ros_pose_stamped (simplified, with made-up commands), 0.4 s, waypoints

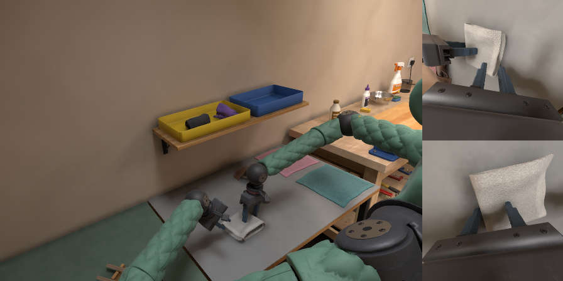R 655 41 23, -2 21 -98, -8 98 21, 55. L 645 183 78, 3 -58 -81, -3 81 -58, 26. Camera -49 678 856, 75 -50 -43, -57 -82 -6
right_pose: {position: {x: 0.6554, y: 0.0415, z: 0.0227}, orientation: {x: 0.040, y: -0.994, z: -0.104, w: 0.003}}
right_gripper: {position: 0.0549}
left_pose: {position: {x: 0.6453, y: 0.1834, z: 0.0780}, orientation: {x: -0.021, y: 0.952, z: -0.304, w: 0.009}}
left_gripper: {position: 0.0259}

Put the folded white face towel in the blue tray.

right_pose: {position: {x: 0.6564, y: 0.0369, z: 0.0223}, orientation: {x: 0.040, y: -0.993, z: -0.112, w: 0.002}}
right_gripper: {position: 0.0499}
left_pose: {position: {x: 0.6455, y: 0.1834, z: 0.0779}, orientation: {x: -0.021, y: 0.952, z: -0.305, w: 0.008}}
